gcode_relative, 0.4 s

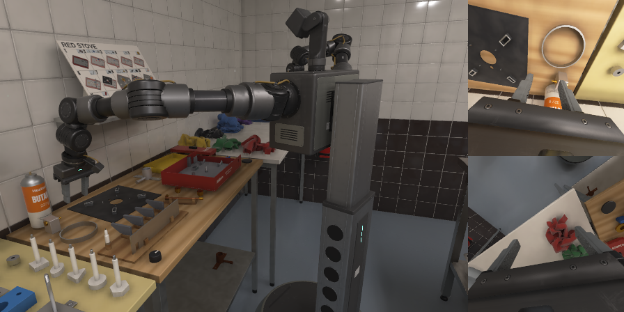R 403 -381 271, 17 -6 -98, 1 100 -6, 110. L 479 751 119, 26 5 -97, -24 97 -1, 51. Camera -502 1033 513, 66 -69 -30, -73 -68 -2

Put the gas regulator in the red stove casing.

T1 G91 G1 X-0.1 Y-0.1 Z0.0
T2 G91 G1 X17.3 Y52.6 Z-37.4 A1.7 B-5.5 C1.5 S50.5
